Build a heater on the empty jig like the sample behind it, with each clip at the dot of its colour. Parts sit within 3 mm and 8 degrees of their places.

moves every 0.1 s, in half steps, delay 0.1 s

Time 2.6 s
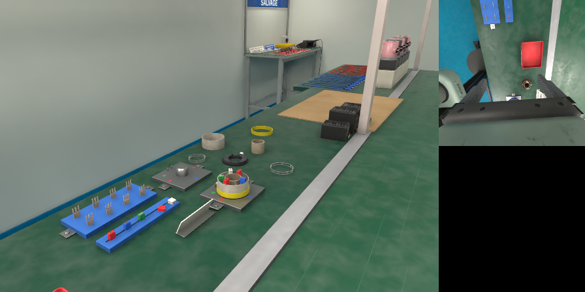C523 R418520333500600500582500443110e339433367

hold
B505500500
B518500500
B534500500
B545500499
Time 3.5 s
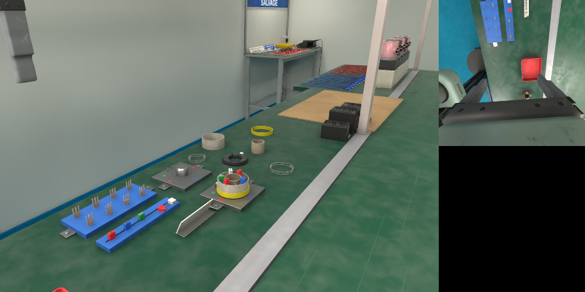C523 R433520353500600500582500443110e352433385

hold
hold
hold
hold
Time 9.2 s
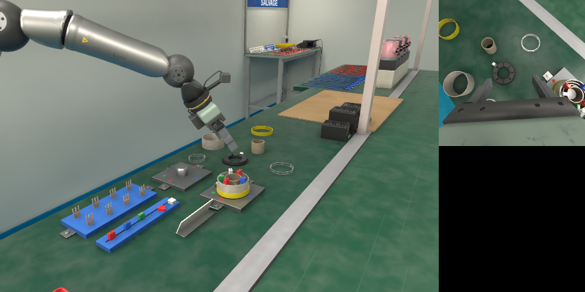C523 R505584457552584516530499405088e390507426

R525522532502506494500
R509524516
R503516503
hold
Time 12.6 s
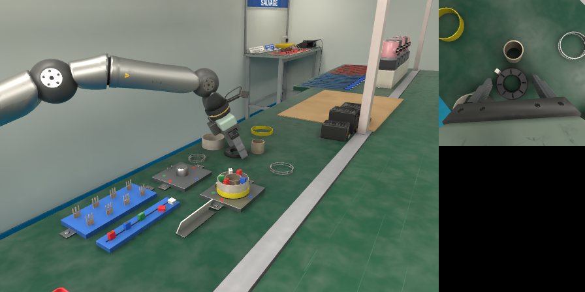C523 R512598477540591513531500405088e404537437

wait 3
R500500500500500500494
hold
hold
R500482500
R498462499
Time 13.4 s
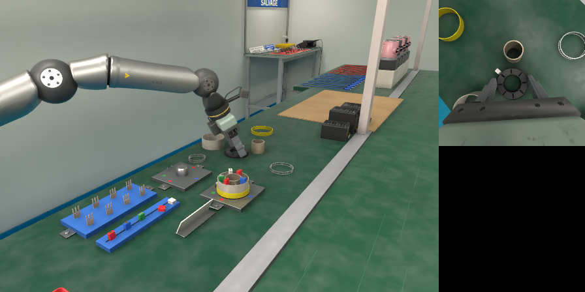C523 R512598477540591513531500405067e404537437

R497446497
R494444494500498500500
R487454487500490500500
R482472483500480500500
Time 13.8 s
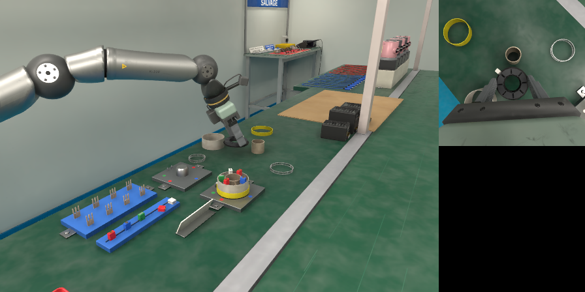C523 R511588476540591513532500405067e403533435

R479484480499472502500
R474490476499468502500
R471496473500466500500
R468498470500466500500e483452469
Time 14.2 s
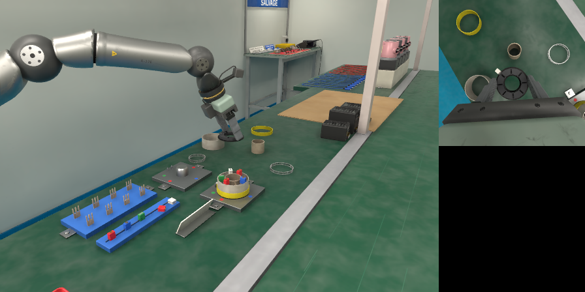C523 R507583472537591521550500413067e400522430

R466500469500466500500e486458466
R466500469500464500500e490464461
R467500467499464502500
R467500467499464502500
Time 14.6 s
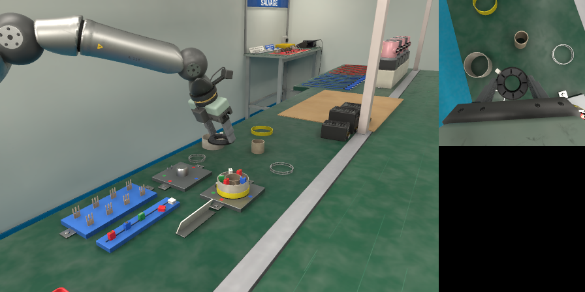C523 R499583465530591530571499429067e397512422

R466500469502464501500
R466500469502464501500
R467500467500464500500
R467498467500466500500
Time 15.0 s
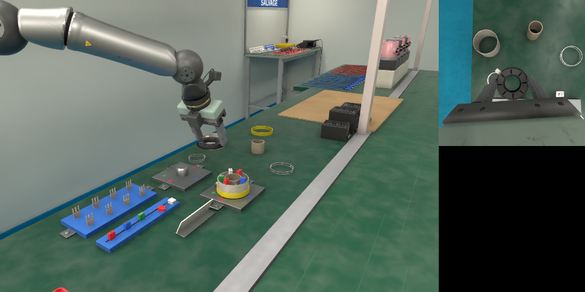C523 R492583458521590537588500452067e395507413

R465500467499466502500
R465500467499464502500
R467500467500464500500
R465500467500464500500
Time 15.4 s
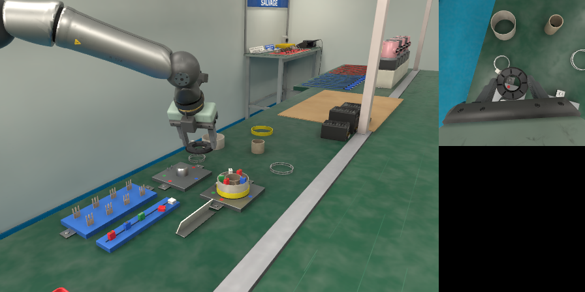C523 R484583451510591541597500477067e394504406

R467500466500466500500
R469502468500466500500
R471510473500470500500
R478518478499476502500
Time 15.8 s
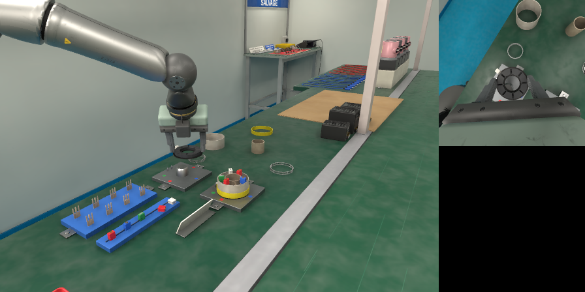C523 R476583444499590543600500504067e393502400

R486524485499486502500
R494526494
R498516499
hold
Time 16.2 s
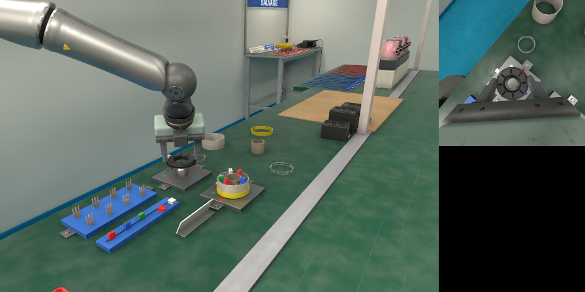C523 R473588440493591542599500516067e395503397

hold
hold
R501510498500498500500
R501520496
R501524496500498500500
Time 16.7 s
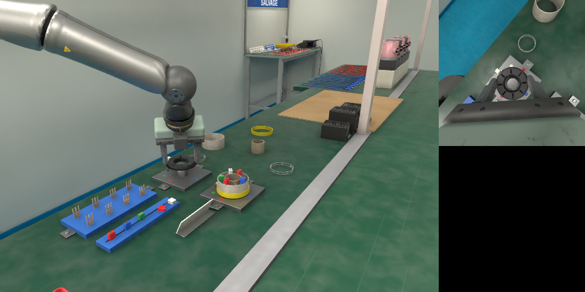C523 R473590440493591542599500516067e395503397

R501520498
R500520500
R500518500
R500510500
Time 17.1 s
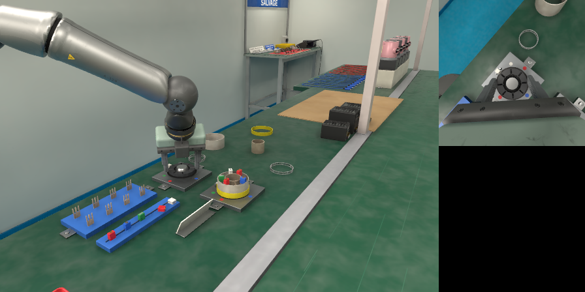C523 R473595440492591542599500517067e397505397

hold
hold
R500500500500500500510
R500500500500500500509
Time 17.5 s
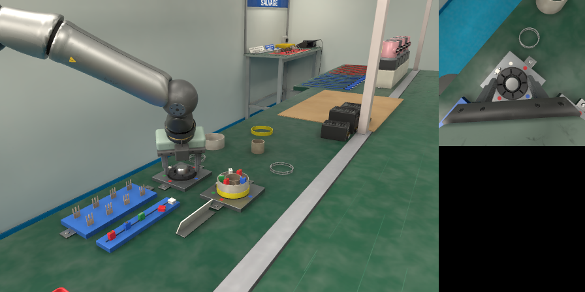C523 R473596440493591542599500517067e397505397

hold
hold
R500492500
R500480500
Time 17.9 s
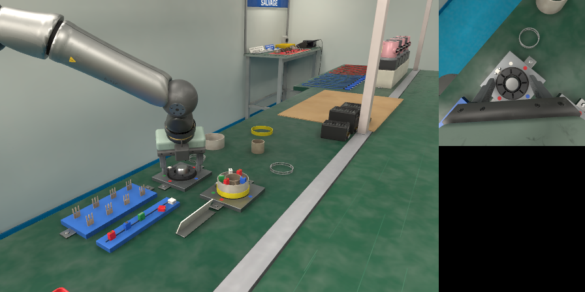C523 R473596440493591542599500517076e397505397

R499468497496508501500
R498466493489520502500
R492470487484526503500
R487476476484530503500
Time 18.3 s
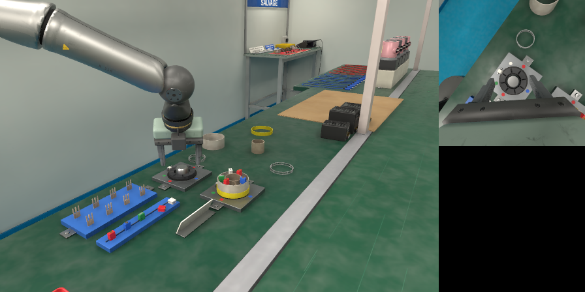C523 R473589439495593537600502507076e394502399

R478484467484530503500
R470494458482530504500
R466500452482530504460
R464500450484530505460
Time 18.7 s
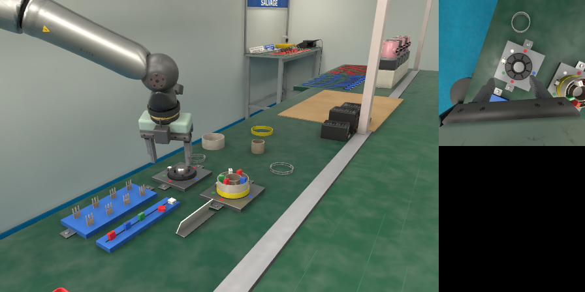C523 R467586431500597525598504483076e386495401

R463500449484528505460
R463502449482528504469
R464502452482530504500
R467504455484530503500
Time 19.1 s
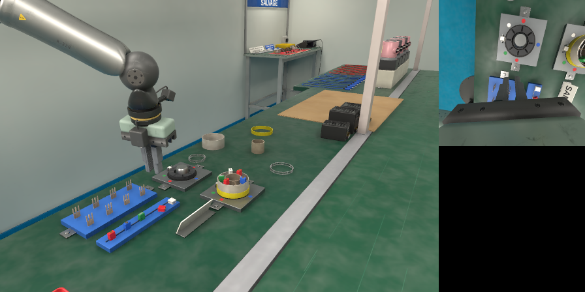C523 R459587420501599512592504461012e378490402

R476510466484526503500
R486520480486522504500
R494518492489516502500
R497508497
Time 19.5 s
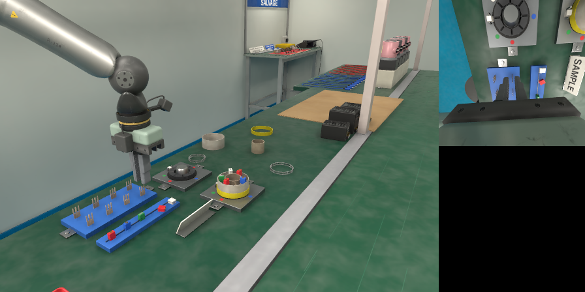C523 R454590413500600501583500444012e374488404

hold
hold
hold
R502514501
R502526501
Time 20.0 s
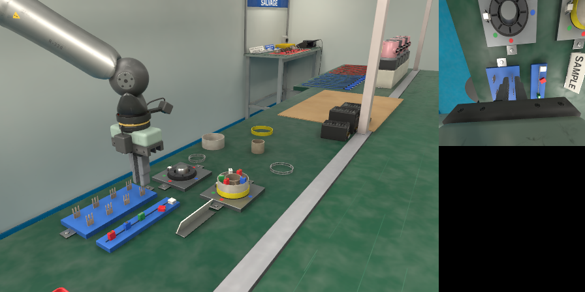C523 R454590413500600500582500442012e374488405

R502520501
R500506500
hold
R500500500
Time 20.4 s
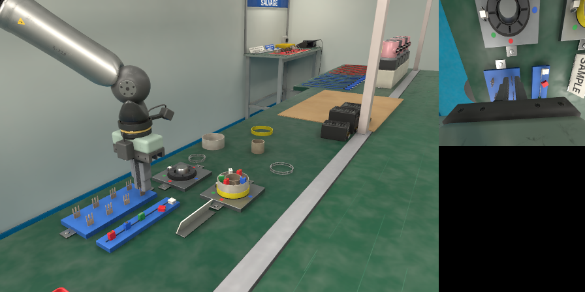C523 R454594413500600500582500443012e376489406

R502500501500502500488
hold
R500500500
hold
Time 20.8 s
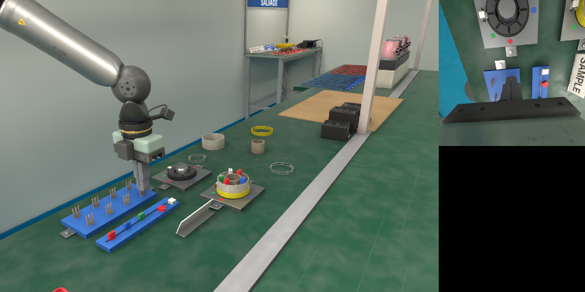C523 R454594413500600500581500442001e376489406

R500498500
R500486500
R502470501
R506456508
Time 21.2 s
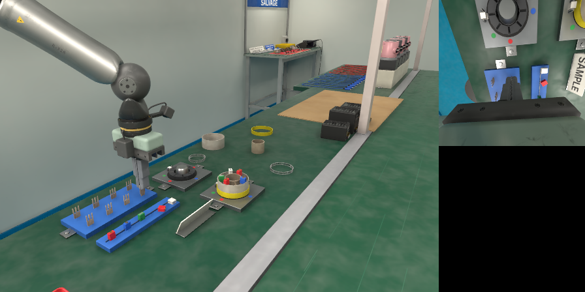C523 R454592413500600500581500442001e376489406

R514450522
R531460545
R547478565
R557494575
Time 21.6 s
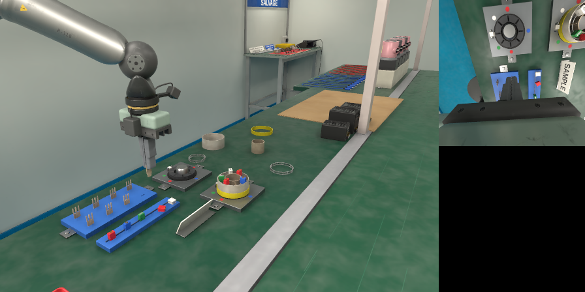C523 R459582420500600500581500442001e375489407

R556498576
R555502574
R552504571500498500500
R542518557
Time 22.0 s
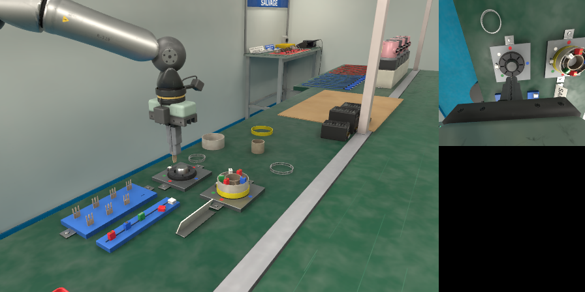C523 R472582437500600500581500442001e386498415

R529530539
R516530520
R506526506
R502514501
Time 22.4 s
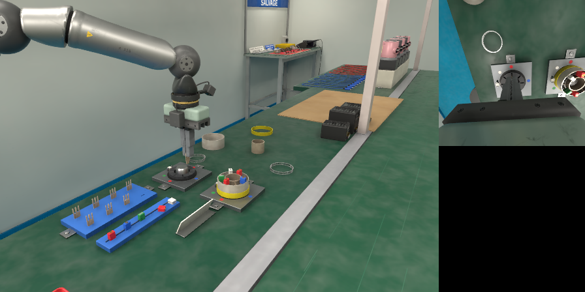C523 R478588444500600499582500442001e393507420

hold
hold
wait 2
R499506502
R499512502
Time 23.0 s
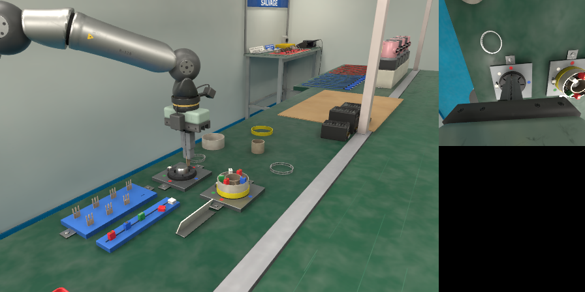C523 R478589444500600500582500442001e394508420

R499514502
R500512500
hold
R500502500
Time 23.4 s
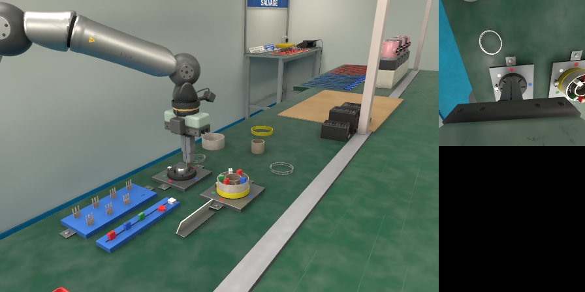C523 R478592444500600500582500442001e394508420

hold
hold
R500502500500500500511
hold
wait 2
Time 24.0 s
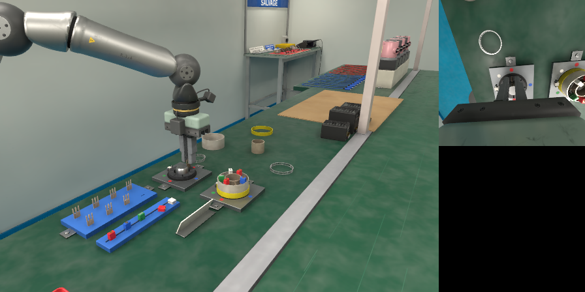C523 R478592444500600500582500442012e394508420

R500492500
R500478500
R494472494
R480478485
R462486470e463460490
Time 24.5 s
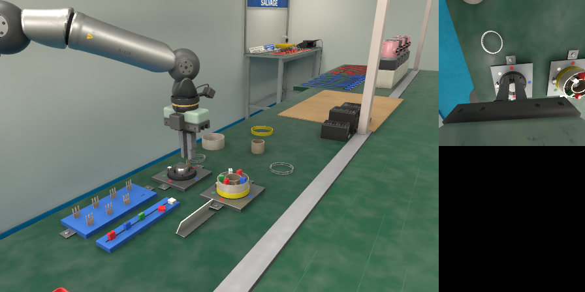C523 R477588444500600500582500442012e393507420

R443494455
R432498447
R428500444
R428500446
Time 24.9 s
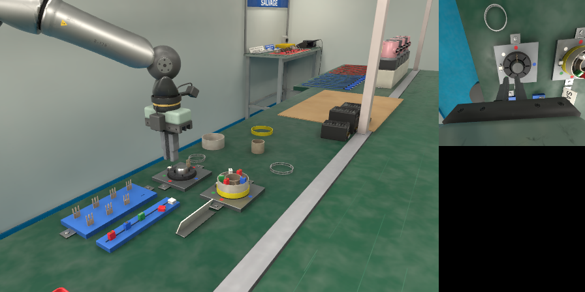C523 R465586435500600500582500442012e383496415

R430500446
R438502451
R449506459
R463512472
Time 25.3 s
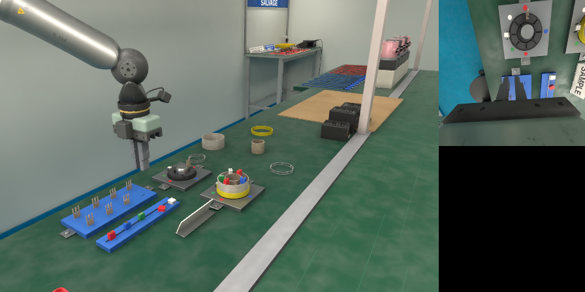C523 R450587423500600500582500442012e371487409

R481518487
R495518496
hold
hold
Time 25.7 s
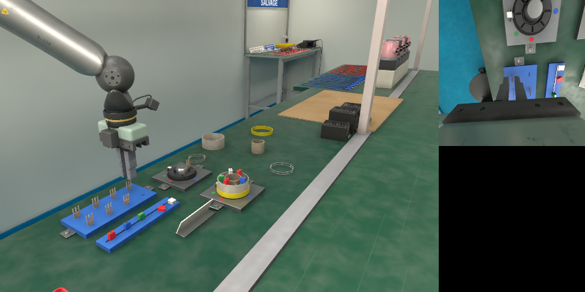C523 R445590420500600500582500442012e368485407

hold
R500512500
R500524500
R500520500
